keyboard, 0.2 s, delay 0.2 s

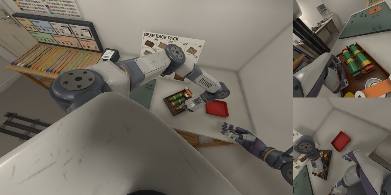R 381 485 101, -74 41 53, 66 60 45, 96, tips 15 -12 123, 21 106 124, 4 106 125, -13 107 122, -28 104 102. L 256 609 277, -12 98 13, 90 6 43, 9, tips 19 -31 105, 18 -63 107, 6 -45 62, -11 -43 56, -22 -42 51. Base. Head 47 60. Camera 630, 0 87 49, 100 0 0

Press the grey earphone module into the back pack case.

L> r4 x9
